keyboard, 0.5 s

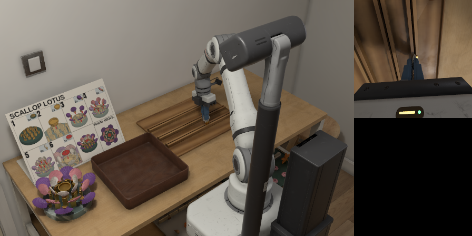R 128 1147 1585, 11 99 -13, 62 -17 -77, 3. Base. Camera 1205, 0 59 81, 100 0 0

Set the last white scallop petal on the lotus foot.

> a45 r48 s35 e1 x3
